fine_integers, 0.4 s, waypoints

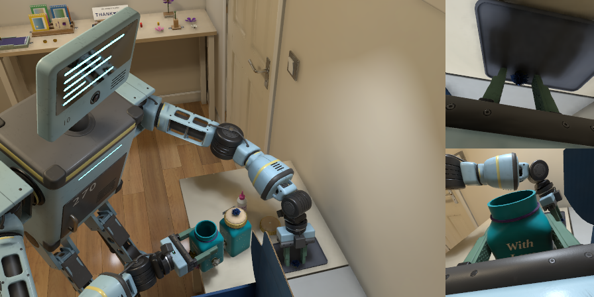R 461 57 162, 42 91 -1, 91 -42 -1, 80. L 696 223 23, 21 -25 -94, 75 66 -1, 43. Base. Camera 865 -534 1139, -38 65 -65, 86 51 1
46106,5749,16228,-15303,-9670,-15133,7983,69595,22273,2295,11622,25803,-2108,4262,0,0,0

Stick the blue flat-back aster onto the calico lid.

46090,5748,16295,-15279,-9657,-15151,6970,69540,22333,1970,11613,25783,-2065,4262,-4,-10,-3
